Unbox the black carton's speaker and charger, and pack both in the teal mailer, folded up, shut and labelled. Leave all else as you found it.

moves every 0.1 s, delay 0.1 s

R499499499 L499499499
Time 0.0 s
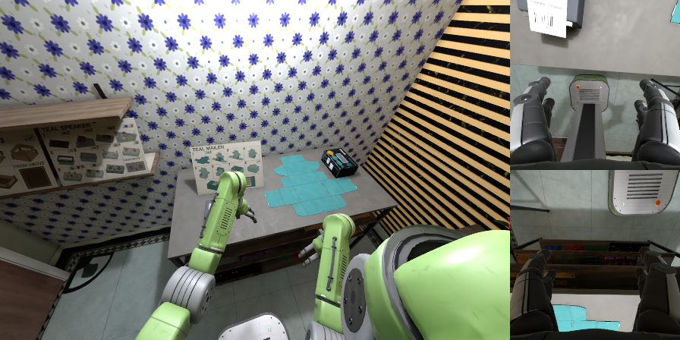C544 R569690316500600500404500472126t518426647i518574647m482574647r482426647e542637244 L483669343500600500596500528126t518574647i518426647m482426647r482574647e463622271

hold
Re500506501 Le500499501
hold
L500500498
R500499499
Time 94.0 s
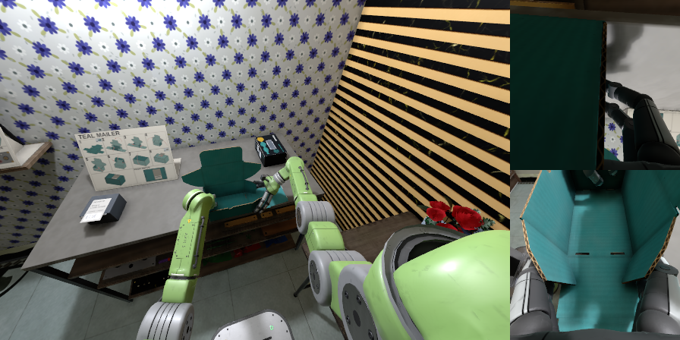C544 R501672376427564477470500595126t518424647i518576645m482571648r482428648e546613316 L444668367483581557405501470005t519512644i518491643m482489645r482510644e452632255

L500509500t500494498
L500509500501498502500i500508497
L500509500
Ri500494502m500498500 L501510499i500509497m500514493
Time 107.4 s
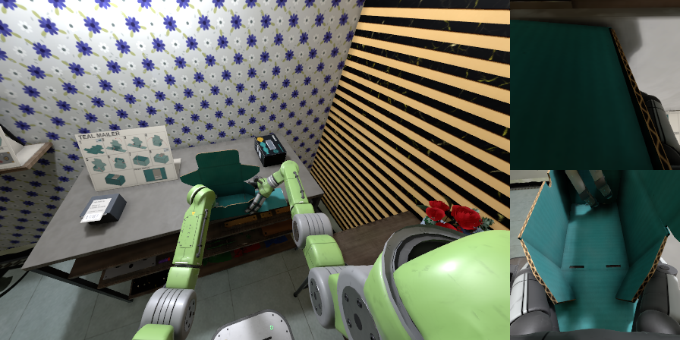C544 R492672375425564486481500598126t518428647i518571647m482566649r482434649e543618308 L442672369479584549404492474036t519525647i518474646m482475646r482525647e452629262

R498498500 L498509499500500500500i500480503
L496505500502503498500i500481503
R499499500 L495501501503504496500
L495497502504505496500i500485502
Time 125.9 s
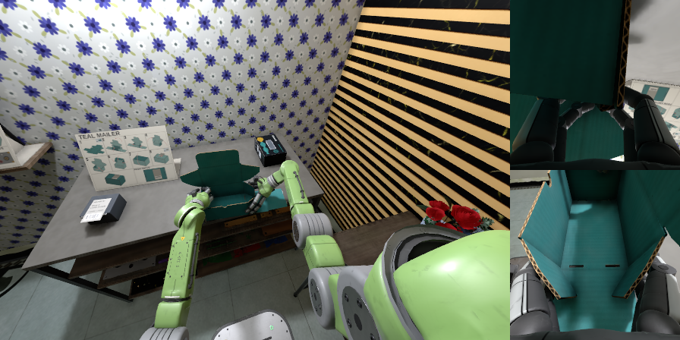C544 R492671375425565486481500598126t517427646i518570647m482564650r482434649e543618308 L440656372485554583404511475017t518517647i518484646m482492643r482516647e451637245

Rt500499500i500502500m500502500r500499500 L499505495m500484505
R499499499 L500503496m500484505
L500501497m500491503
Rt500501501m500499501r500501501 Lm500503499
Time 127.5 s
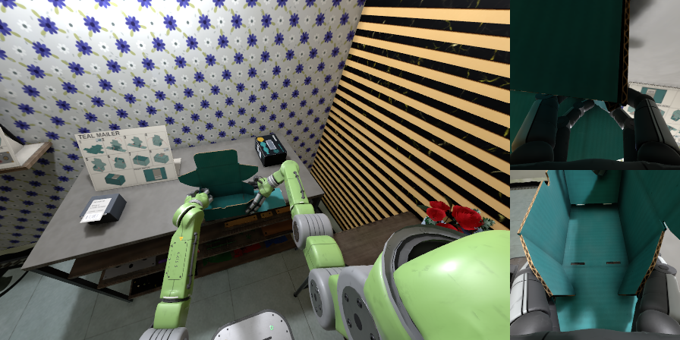C544 R492671375425564486481500598126t518426646i518573647m482565650r482434650e543618307 L440657370485557581404510475022t518518647i518481647m482493647r482514647e451636244

Rt499501501 Lt500482492i500525489m500521488r500474488
Li500518492m500522487r500477489
L501500499i500510496m500524486r500482491
Li500506498m500523487
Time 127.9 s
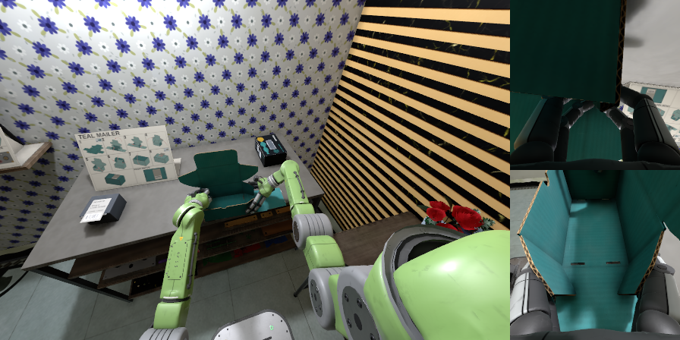C544 R492671375425564486481500598126t517425647i518573647m482565650r482434650e543618307 L440657370485557581404509475005t519514646i518493643m482492646r482508645e451636244

hold
Ri500495502 L501501500
hold
Rt500502501
hold
Ri500495501
Lm500524486
Ri500494501
hold
Rt501503500 Lt500485493i500505498
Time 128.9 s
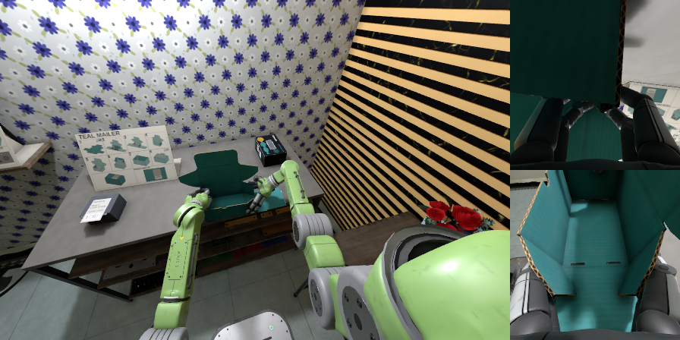C544 R492671375425564486481500598126t517425647i518573647m482565650r482434650e543618308 L440657371485557581403509476005t519514646i518493643m482492646r482508645e451636244

Ri500495502
Rt501501500i500497501m500502500r500498499 L500500499t500492497i500503499m500514494r500490496
Ri500498501 L499500499500499498500t500499500i500501500m500502500r500499500
Rt500499500 L499500498t500501500i500499500m500499500r500501500
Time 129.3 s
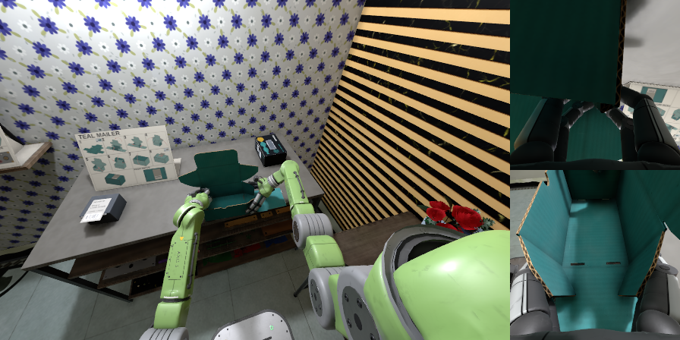C544 R492671375425564486481500598126t517426646i518573647m482566650r482434650e543618308 L440657371485557581403509476005t519514646i518493644m482492646r482508645e451636244

L498500498t500502500i500499500m500499500r500502500
Ri500498501 L498499499t500502499i500498499m500499499r500502499
R500499500 L498497499t500502499i500499499m500498499r500502499
L498495499i500499499
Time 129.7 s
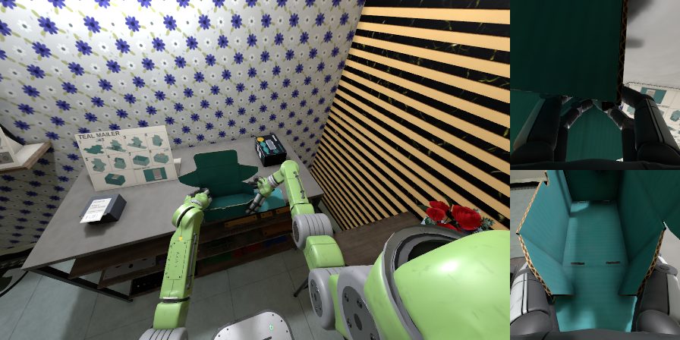C544 R492671375425564486481500598126t517424646i518573647m482567650r482432649e543618307 L440657370485557581404510475012t519517646i518489644m482490647r482510646e451636244

Ri500499501 L499494499t500501500r500502500
Rt499500501 L500494500t500502501i500495503m500504501r500499502
Lm500504501
L500497499i500496502m500504500r500498501
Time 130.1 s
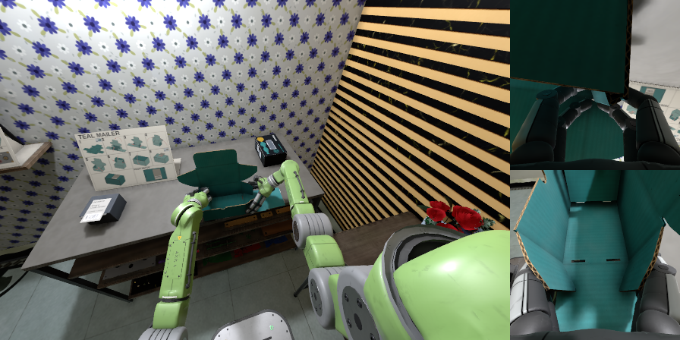C544 R492671375425564486481500598126t517424646i518574647m482567650r482432649e543618307 L439655370485557581404511475019t519520646i518486645m482488646r482512645e451636244

Lm500506500r500495500
Rt500501500i500498500 L500499499r500495500
Lr500495500
Lt500497499i500504499m500503498r500497499
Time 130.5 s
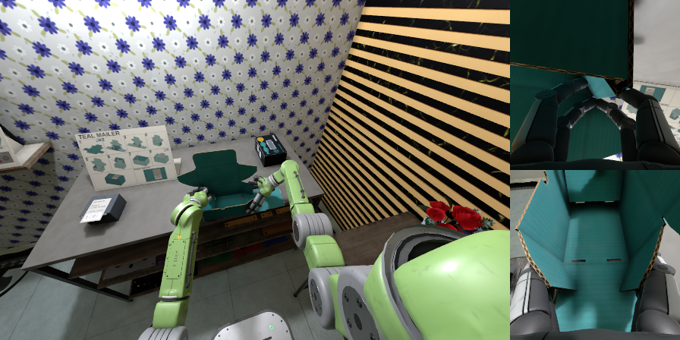C544 R492671375425564486481500598126t516424647i518574647m482567650r482432649e543618308 L439655370485557581404511475025t519522647i518481647m482494647r482509647e451636244

Lt500492498i500510497m500509495r500491496
Lt500488496i500516494m500515492r500485492
Lt500488496i500516494m500516492r500484492
Rt501500500i500499501 L501499499t500493498i500508498m500511495r500489495
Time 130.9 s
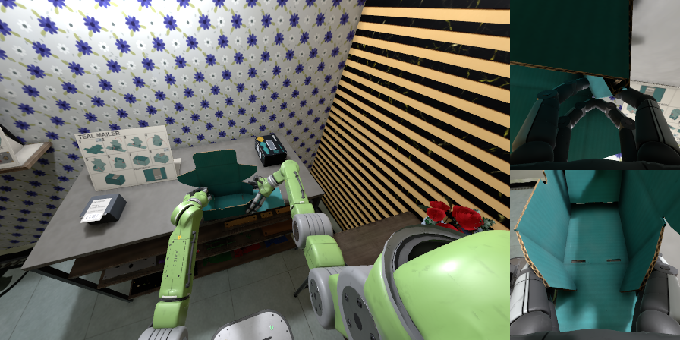C544 R492671375425564486481500598126t516424646i518574646m482567650r482432649e543618308 L439655370485557581404511475016t519518646i518486645m482496646r482507646e451636244

L501499499500500499500t500494498m500512495r500488495
Lt500493497i500505498m500514493r500486493
Lt500490496i500508496m500517491r500484492
L500499499500500500500t500489496i500510495m500519490r500481491
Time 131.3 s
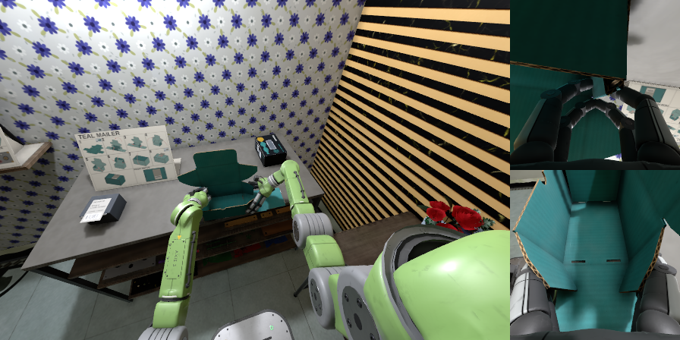C544 R493671375425564486481500598126t517424646i518574647m482567650r482432649e543618308 L439655370485558580404511475010t519516646i518490645m482496646r482507646e451636244

L500500499t500486494i500515493m500524486r500476487
L501503499t500485494i500516492m500525485r500475486
Rt500501500 L501506499t500485493i500516492m500527484r500474485
Ri500498500 L501507499t500484493i500514493
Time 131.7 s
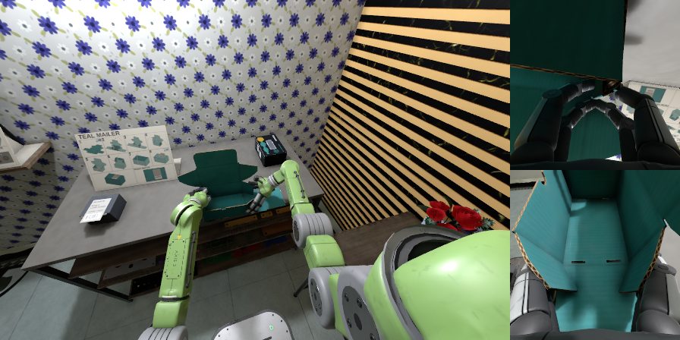C544 R493671375425564486481500598126t517423646i518574647m482567650r482432649e544618308 L439655370485558580404511475004t518514645i518494643m482496646r482506646e451636244

L501510499
L501513499
R499500500 L500515499t500485494i500513494
L500518499
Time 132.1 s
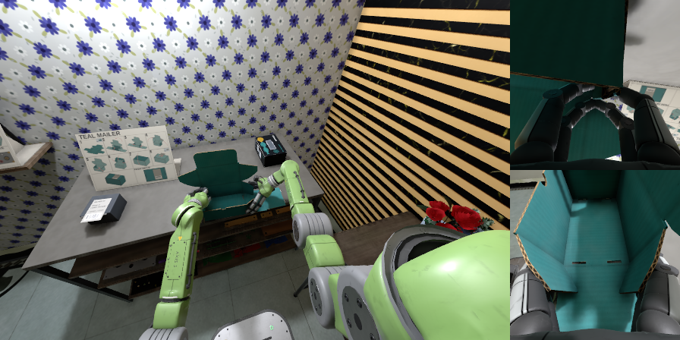C544 R492671375425564486481500598126t517424646i518575646m482567650r482432649e543618309 L439656371485556581404511475004t518514645i518494643m482496646r482506646e451636245

Rt499501501 L500520499i500516491
L500521499
Ri500497502 L500522499
Ri500496502 L500523499
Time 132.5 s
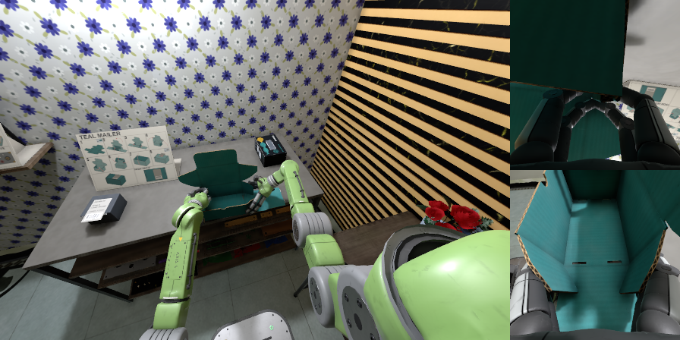C544 R492671376425564486481500598126t517424646i518575645m482567650r482432649e543618310 L439656372485555582404511475004t517514645i518494643m482496646r482506646e450637245

L500524499
Rt501500500i500495502
L500525499
hold
Rt500499500i500494502
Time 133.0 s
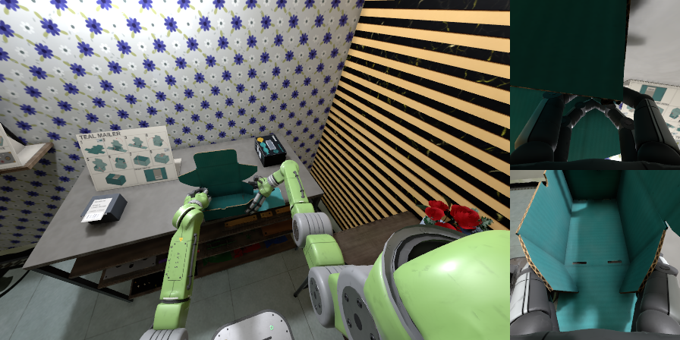C544 R492671376425564486481500598126t517424646i518576646m482567650r482432649e543618310 L439656372485554583404511475004t517514645i518495643m482496646r482506646e450637245

hold
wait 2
R499501502i500494502
Rt500501500
R499501503i500494503
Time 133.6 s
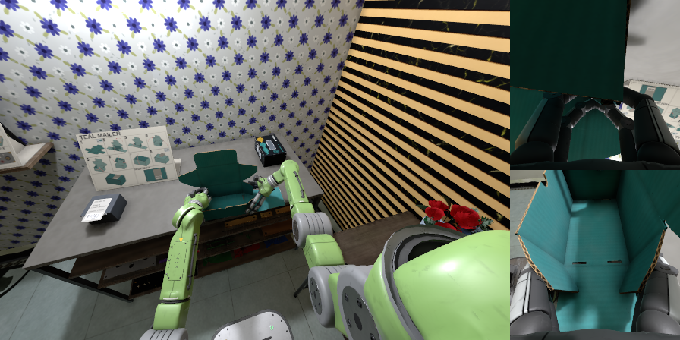C544 R492671376425564486481500598126t517423646i518575646m482567650r482432649e543618310 L439656372485554583404511475004t517514645i518495643m482496646r482506646e450637245

Rt500501499
Ri500494502
R498501502t500501500
hold
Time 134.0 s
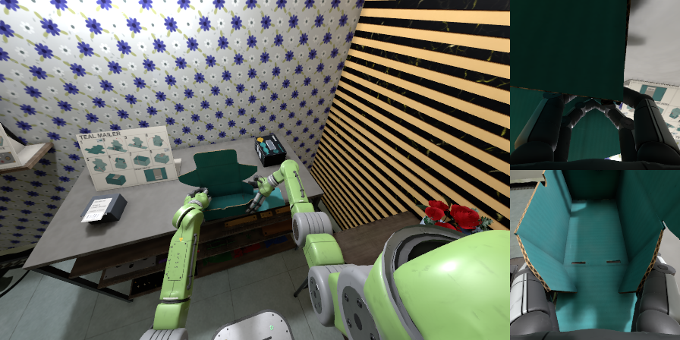C544 R492671377425564486481499598126t517423645i518573647m482567650r482432649e543618310 L439656372485554583404511475004t517514645i518495643m482496646r482506646e450637245

hold
Rt500502501i500496502
Lt501487494i500513493m500525486r500476487
L500527499t501489496i500510496m500521489r500480490
L500528499t501491497i500507497m500519491r500483492
Ri500496501 L500529499t501492498i500505498m500517493r500484493
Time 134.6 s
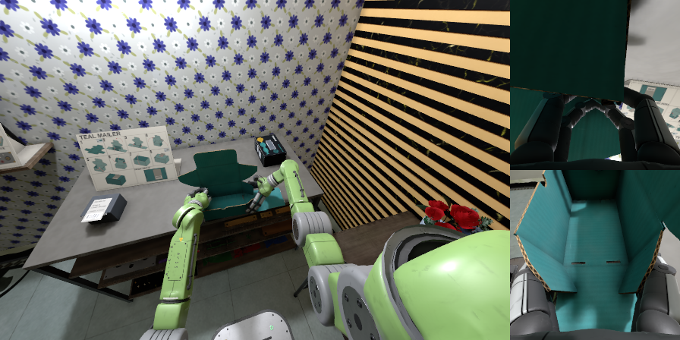C544 R492671377425564486481499598126t517423645i518574647m482567650r482432649e543617310 L439656372485554583404511475004t518515645i518495643m482496646r482506646e450637245

Lt501493498i500504499m500515494r500485494
Rt500502501 L500530499t501493498i500503499m500514494r500486494
Lt500494498i500502499m500513495r500487494
L500531499i500502499
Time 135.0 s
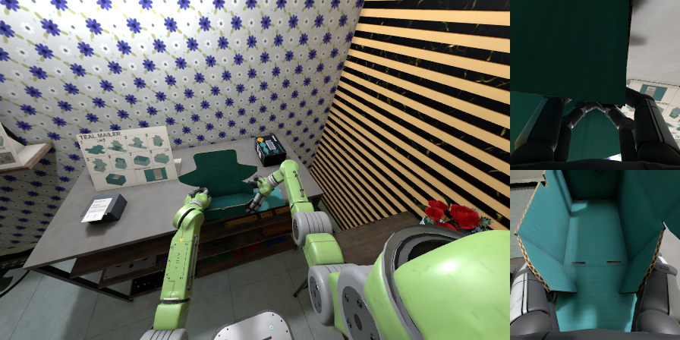C544 R492671377425564486481499598126t517424646i518574646m482567650r482432649e543617311 L439656372485553583404512475006t518516646i518495643m482496646r482507647e450637245

Lm500512495r500488494
Li500501500r500488495
L499532499t501494498
hold
Lm500511496
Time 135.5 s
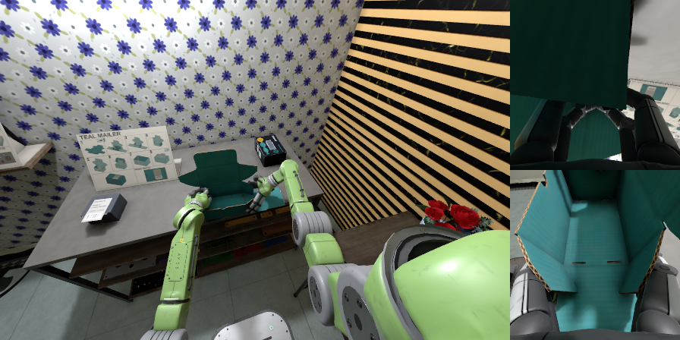C544 R492671377425564486481500598126t517424646i518574646m482567650r482432649e543617311 L439657373485552584404512475006t518516646i518494643m482496645r482507646e450637245

hold
hold
Rt500501501i500496502 Lr500489496
hold
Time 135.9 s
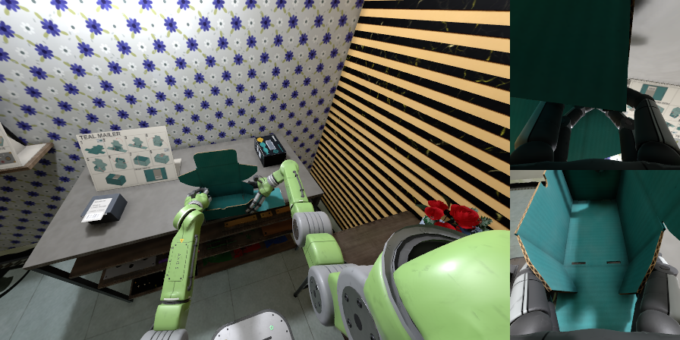C544 R492671377425564486481499598126t517424646i518574646m482567650r482432649e542617311 L439657373485552584404512475007t518516646i518494643m482496645r482507646e450637245

hold
R498502503
L499531498t500493498i500503499m500513496r500487495
Ri500497501 L499527498t500491497i500507497m500517493r500483493
L499522498t500490496r500483492
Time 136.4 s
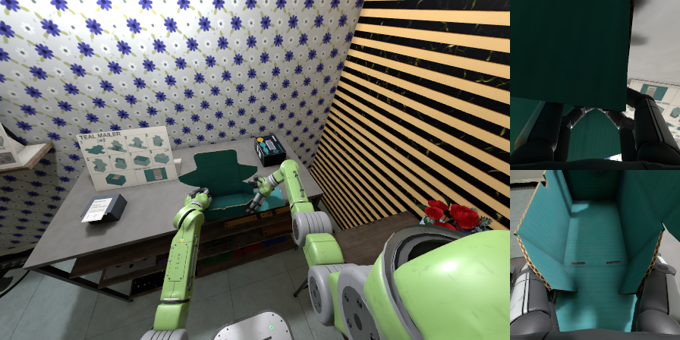C544 R492671377425564486481499598126t517423646i518574647m482567650r482432649e543617311 L439657373485552584404512475007t518516646i518494643m482496645r482507646e450637245

L499518498m500518492
Rt500503502 L499513498
Rt500504502 L499509498
Rt500507503i500497502m500498501r500502501 L498505498
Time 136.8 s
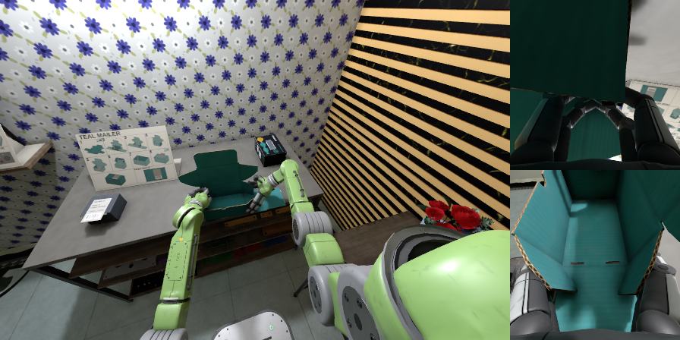C544 R492671376425564486481499598126t517422646i518573647m482567650r482432649e543617310 L439656372485554583404511475006t518516646i518494643m482496645r482506646e450637245

L499504498i500507496
Rt500508502i500496501m500498500 L499505499i500508496
R498500500t500507502
Rt500507502 L499505498
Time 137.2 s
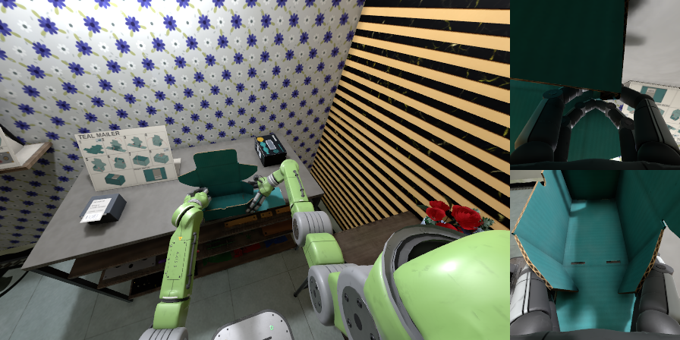C544 R492671376425564485480500598126t517424646i518573647m482566650r482434650e543617309 L439656371485556581404511475006t518515646i518494644m482496646r482506646e450636244

Rt500507502
Ri500495502
Rt500507503
Ri500494502
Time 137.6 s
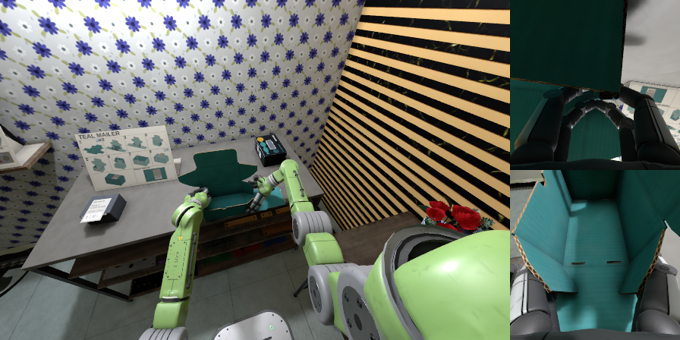C544 R492671376425564485480500598126t517425646i518574646m482566650r482434650e543617309 L439656371485556581404511475006t518515646i518494644m482496646r482506646e450636244

hold
hold
Rt502505501i500497501m500506497r500495497
Rt502509502i500490503m500498500r500502500
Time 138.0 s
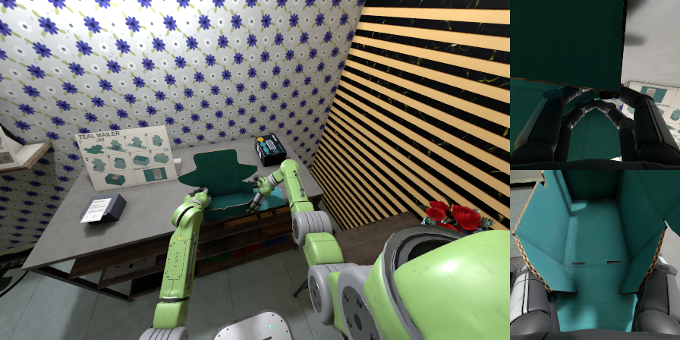C544 R492671376425564485480500598126t516425646i518574646m482566650r482434650e543617309 L439656371485556581404511475006t518515646i518494644m482496646r482506646e450636244

Rt502515505i500479506m500486503r500513503
R499499500t501520506i500470507m500476505r500524505
Rt500515504i500476505m500483503r500517503
Rt500513503i500478504m500491501r500512502
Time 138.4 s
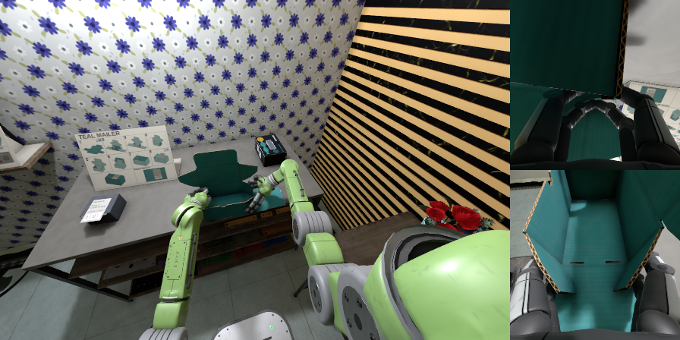C544 R492671376425564485481500598125t518429648i518570648m482558651r482440651e543617309 L439656371485556581404511475006t518515646i518494644m482496646r482506646e450636244

Rt500515504i500477505m500495501
Rt500513503i501480504m500498500r500507501
Rt500510503i501485504m500503500r500502501
Rt500506502i501490503m500507498r501497499
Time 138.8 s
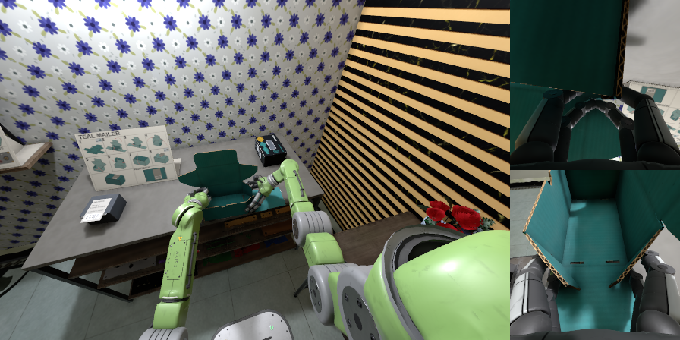C544 R492671376425564485480500598125t518429648i518570648m482557651r482441651e543617309 L439656371485556581404511475006t518515646i518494644m482496646r482506646e450636244

Rt500504501i501493502m501509498r501494498
Rt499503501i501495502m501508498r501493498
Rt500502501i501497501r501495499
Rt500502501i501498501m500503499r500496499
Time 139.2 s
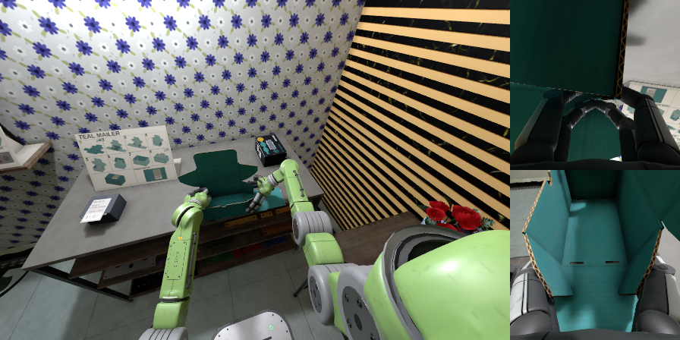C544 R492671376425564485481500598126t517427647i518571648m482566649r482434649e543617309 L439656371485556581404511475006t518515646i518494644m482496646r482506646e451636244

Rt500504501i501496501m500499500r500501500
Rt500508503i501490503m500492502r500508502 L499508498
Rt500513504i501481505m500484504r500516504 L499511498
Rt500515504i502478505m500483503r500517504 L499514498
Ri502477505 L500516498
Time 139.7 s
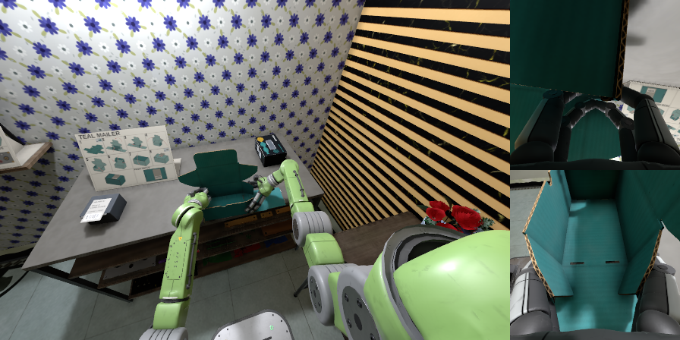C544 R492671376425564486481500598126t517429648i518570648m482562650r482437650e543617309 L439656371485556582404511475006t518515646i518494644m482496646r482506646e450636244

Rt500515504i502475505m500488502r500514502 L499519498
Ri502477505m500492502r500511502 L499522498
Rt500512503i502480505m500496501r500507501 L499524498
Rt500509502i502484504m500501500r500502500 L499525498
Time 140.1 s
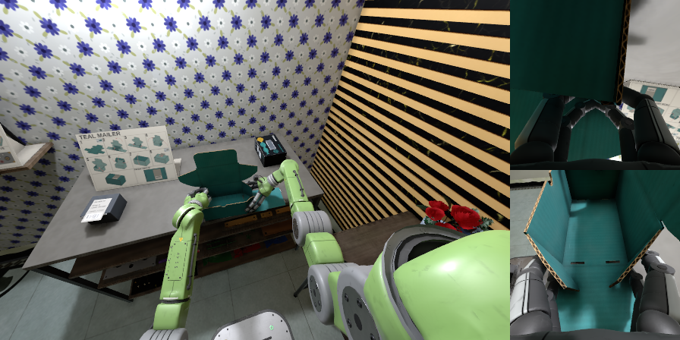C544 R492671377425564485481500598125t517429648i518570648m482557651r482441651e543617311 L439656372485554583404512475005t518515646i518494643m482496646r482506646e450637245

Rt500508502i502486504m500502499r500499500 L499527498i500507497
Rt500506502i502488503m500504499r500498499
Rt500504501i502492502m500505498r500496499 L499528498
Rt500502501i502494502m500506499r500495499
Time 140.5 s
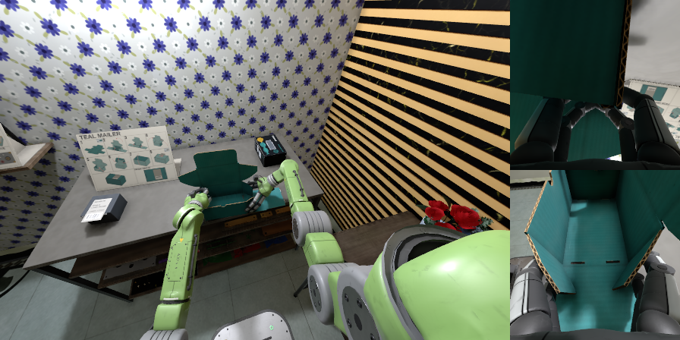C544 R492671377425565486481500598126t517429648i518571648m482561651r482438650e543617311 L439657372485553583404512475005t518515645i518494643m482496646r482506646e450637245

Rt500501500i502496501m500505498r500495498
Rt501500500i502497501m500504499r500496499
Rt500503501i502492503m500499500r500501500
Rt500504501i502489503m500496501r500504501
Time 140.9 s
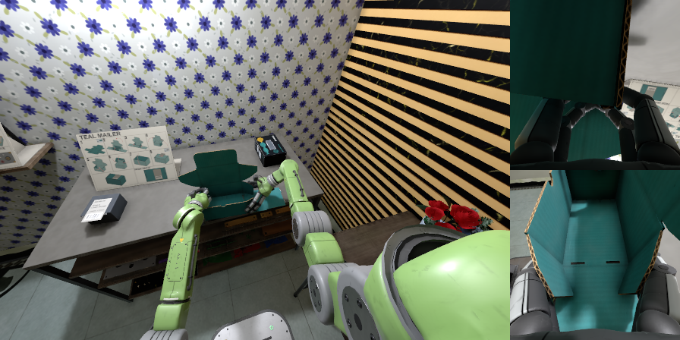C544 R492671377425564486481500598126t517428647i518572647m482566649r482433649e543617311 L439657372485553584404511475005t518515645i518494643m482496646r482506646e450637245

Rt500505502i502488504m500494502r500506502 L499527498t500489496i500510495m500521490r500480490
Rt500506502i503486504m500493502r500507502 L499522498t500487495i500512494m500523488r500478488
Ri503487503 L499515498m500524488r500477488
R499500501t500510503i503481504m500490502r500510502 L499509498i500513493m500524487
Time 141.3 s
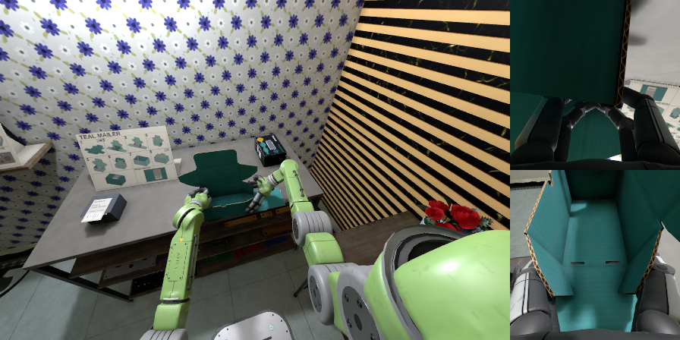C544 R492671377425564486481500598126t517428648i518571648m482563650r482436650e543617310 L439656372485554583404511475005t518515645i518494643m482496646r482506646e450637245

R499500500t500513503i503479504m500488502r500514502 L500503497
R501500495500498500500i503481505m500490502 L502502491496498499500
R502499489500497500500i503482504m500494501r500511502 L504502483497497499500
R503499485500497500500t500509503i503486504m501500500r500504501 L505502477498496500500t500486494
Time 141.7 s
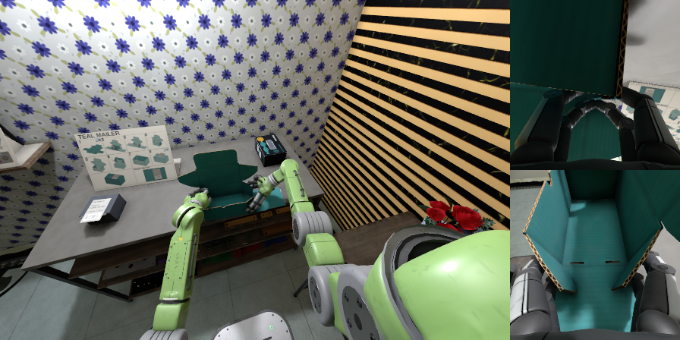C544 R493671375425564484479500598125t517429647i518570648m482558651r482440650e543617308 L440656369484557581404511473005t518515646i518494643m482496646r482506646e451636243

R503499485500497500500t500505502i503490503m500504499r500498500 L505502476499496500500
R503500486500496500500t500503501i503493502m500508498r500495499 L506502477499496499500
R503500488500496500500t500502501i503496502m500508498r500494499 L505502480499496499500
R502500493i503497501m500504499 L503502488
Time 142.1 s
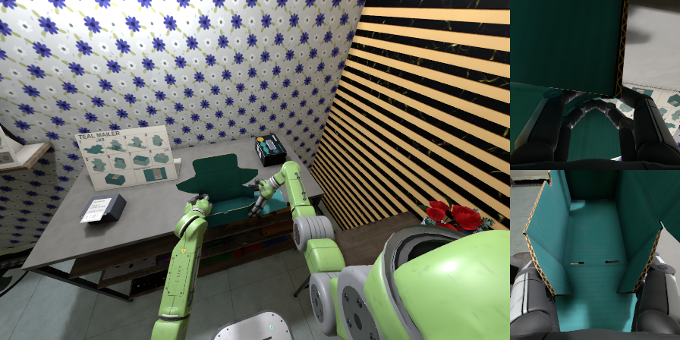C544 R494671369426565480474500597126t517428647i518570648m482564650r482435650e544618306 L442656360480557580406511468005t518515646i518494643m482496646r482506646e451637236

R500500497i503496501 L501502495
Rt500506502i503491502m500495501r500504501
Rt500511503i503485504m500488503r500512503
Rt500517504i503476505m500479503r500521503
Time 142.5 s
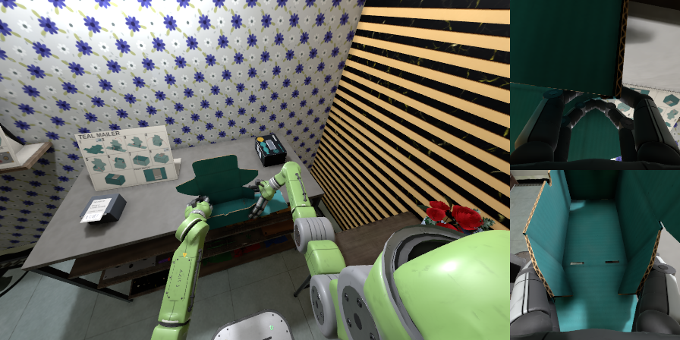C544 R494671368426565479473500596126t517428647i518570648m482564649r482434650e544618305 L442656358479557580406511467005t518515646i518494643m482496646r482506646e451637233

Ri503476505m500483503r500518503
Rt500515504i503477505m500488502r500514502
Rt500512503i503481504m500498500r500507501
Rt500509502i503486503m500504499r500501500
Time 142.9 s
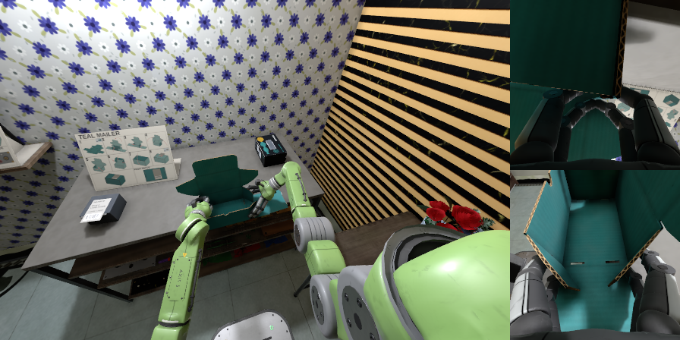C544 R494671368427565479473500596125t517429648i518570648m482555652r482441651e544618305 L442656358479557580406511467005t518515646i518494643m482496646r482506646e451637233

Rt500505502i503491503m500510498r500495499 L500503498
Rt500503501i503494502m500510498r500493498 L500506498
Rt501502501i503496501r500493498 L500509498
Rt501502501i502498501m500504499 L500512498
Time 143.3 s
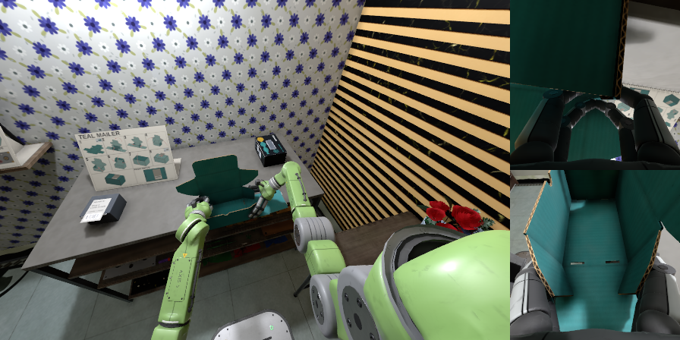C544 R494671368427565479473500596126t517428647i518571647m482565650r482435649e544618305 L442656359479556580406511467005t518515646i518494643m482496646r482506646e451637233

Ri503496502m500501500r500499500 L500514498
Rt500504501i503494502m500498500r500502501 L500516498
Rt500507502i503487504m500492502r500508503 L500518498
Rt500512503i503478505m500483503r500517504 L500519498
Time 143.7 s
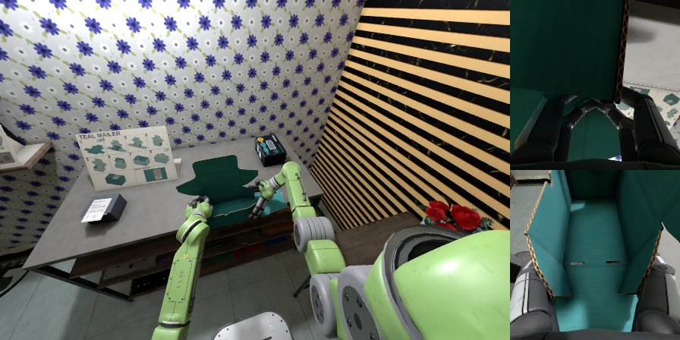C544 R494671369426564479473500596126t517428647i518572647m482566649r482433649e544618306 L442656359478555581406511467005t518515646i518494643m482496646r482506646e451637234

Rt500515504i503474505m500480503r500520503
Ri503474505m500484503r500517503
Ri503477505m500491502r500512502
Rt500511503i503482504m500499500r500505501
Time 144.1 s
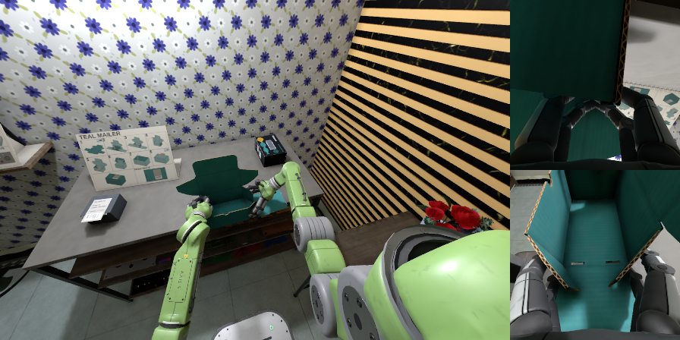C544 R494671369426565479473500596125t517429648i518570648m482555652r482441651e543618306 L442656360478554581406512467005t518515646i518495643m482496646r482506646e451638234

Rt500508502i503485504m500504499r500501500
R504501502500500499500t500518504i503468505m500489501r500515502 L500520498
R513501505501499496500t500532504i503447502m500465500r500538500
R519501506502498494500t500539503i503438499m500453497r500549497
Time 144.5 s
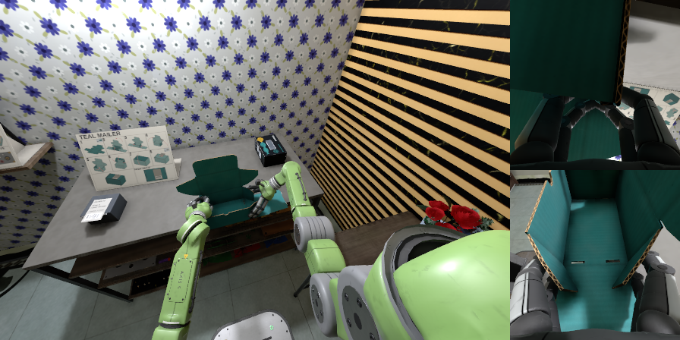C544 R495671369427565479473500596124t517430648i518570648m482556651r482442651e544618307 L442656360478554581406512467005t518515646i518494643m482496646r482506646e451638234

R518501506502498495500t500539502i503438496m500462495r500539495
R509502503501499496500t502530494i500450482m500469483r500531483 L500520498495500499500
Rt502531487i500474483m500480484r500520484
Rt501520490i500494493m500493492r500507492
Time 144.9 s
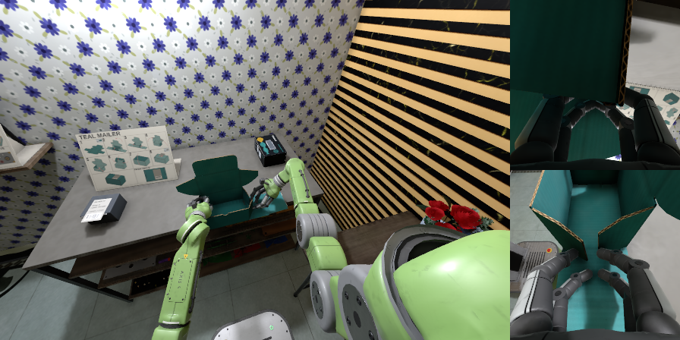C544 R502671371432571480471500596018t518471649i518505641m482507642r482493643e545616308 L442656360478554581406511467005t518515646i518495643m482496646r482506646e451638234

R498501501t500522492i500496500m500491497r500509497
R498501501t500511498i500499503m500492499r500508499
Rt500505500i500502504m500496500r500505500
Rt500500501i500506504m500500501r500500501
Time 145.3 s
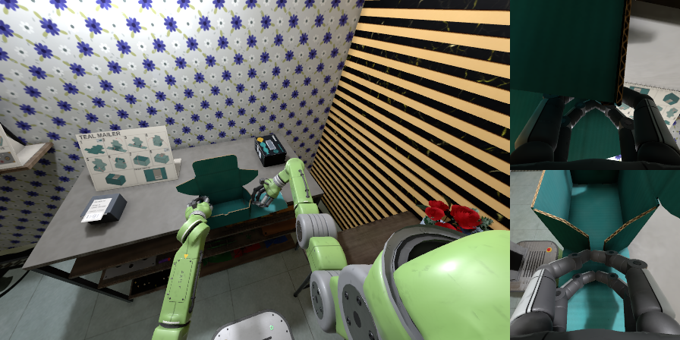C544 R502671371432571480471500596000t518490642i518501638m482506641r482494641e545616308 L442656360478554581406511467005t518515646i518495643m482496646r482506646e451638234

Rt500497502i500510505m500504502r500496502
R497501501t500495502i500512506m500506503r500494503
Rt500494502i500513506m500508503r500492503
Ri500512504m500508502r500492502
